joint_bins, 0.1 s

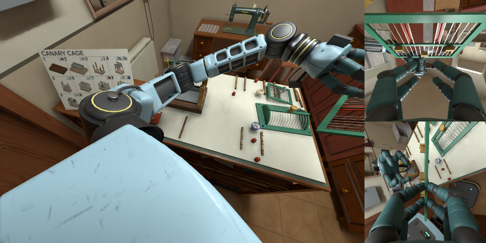R joints 101 49 -72 82 129 -87 133, 505 -137 370, 0 71 -70, 1 -70 -71, 0, tips 19 -5 130, 19 9 131, -19 8 131, -19 -6 130. L joints 66 27 -48 82 134 -55 -150, 539 -41 370, -2 -100 1, 100 -2 0, 31, tips 19 23 131, 19 -23 131, -19 -23 131, -19 23 131. Torso joints 711. Base. Head 51 57. Camera 98 54 537, 33 42 -84, 78 -62 0

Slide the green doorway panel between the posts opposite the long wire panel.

128 128 128 128 128 128 128 0 128 128 128 128 128 128 128 128 128 128 128 128 134 140 127 133 124 121 142 70 128 128 128 128 128 128 128 128 128 128 128 128 128 128 128 128 128 128
